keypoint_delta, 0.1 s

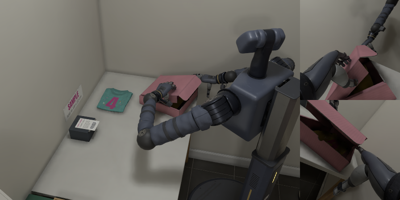R 317 1221 1601, -39 91 15, -85 -42 32, 96, tips 31 -22 119, 24 144 97, 4 153 102, -17 145 98, -40 123 85. L 125 1132 1437, 36 79 50, -40 61 -68, 63, tips 15 -7 124, 21 -86 126, 4 -84 125, -13 -81 122, -27 -82 109. Base. Camera 1264, 0 63 77, 100 0 0

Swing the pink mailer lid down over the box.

R500501500502501500501501499t500500500i502500500r500499501l500500500 L501502500501497503498502497t499498500i500501500m500500500r500500500l500500500 B500500500
